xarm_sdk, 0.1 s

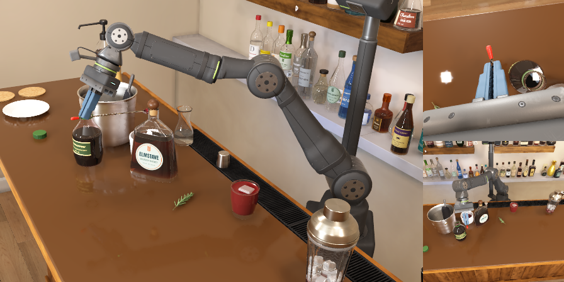R 275 -718 185, 42 -30 -85, -58 -82 0, 4. Camera 1435 -117 747, -88 -19 -44, -23 97 4
arm.set_servo_cartesian([275.4, -718.0, 185.2, 179.9, -31.3, -35.3])
arm.set_gripper_position(28)

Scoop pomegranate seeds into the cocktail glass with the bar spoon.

arm.set_servo_cartesian([276.2, -717.6, 185.6, 180.0, -30.1, -35.3])
arm.set_gripper_position(0)
